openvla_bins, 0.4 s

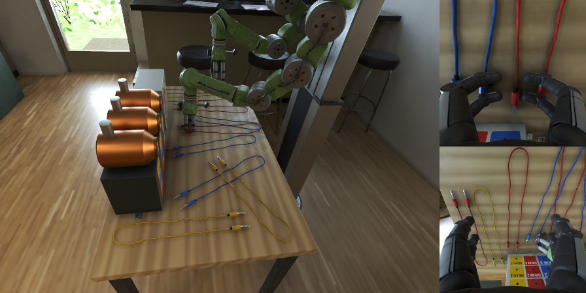R -12 -359 1144, -6 75 66, 13 66 -74, 126, tips 18 -74 147, 18 74 147, -18 74 147, -18 -74 147. L -151 -104 1121, -10 75 65, 10 66 -74, 33, tips 18 24 131, 18 -24 131, -18 -25 131, -18 24 130. Base. Camera 672, 6 -75 -66

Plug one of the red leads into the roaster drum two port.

128 128 128 128 128 128 255 128 128 128 128 128 128 128 128 128 128 128 128 128 130 130 128 128 128 67 128 128 128 128 128 128 128 128 128 128 128 128 128 128 128
